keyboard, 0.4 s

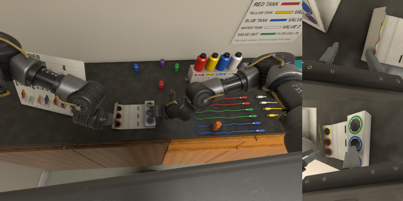R -3 592 318, -58 76 30, 82 52 24, 0. L -227 593 280, -10 93 34, 100 9 4, 71. Base. Head -7 56. Camera 643, 0 83 56, 100 0 0

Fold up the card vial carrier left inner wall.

L> d9 f10
